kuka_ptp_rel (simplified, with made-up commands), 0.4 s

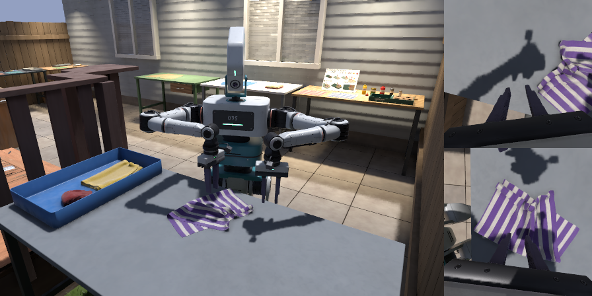R joints 96 23 -93 107 -86 87 18, 402 -42 96, 3 2 -100, 91 -41 2, 38. L joints 97 50 -96 111 -86 87 66, 427 213 85, 0 0 -100, 8 -100 0, 41. Torso joints 307. Base. Camera 1513 261 739, -91 -21 -37, -22 97 -1

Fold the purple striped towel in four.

R: PTP_REL {A1 -1.39, A2 2.39, A3 0.16, A4 -14.96, A5 -2.26, A6 -0.01, A7 -44.04}
L: PTP_REL {A1 -0.45, A2 -3.23, A3 0.25, A4 0.15, A5 0.02, A6 -0.34, A7 -14.66}
L: GRIP(36.0)
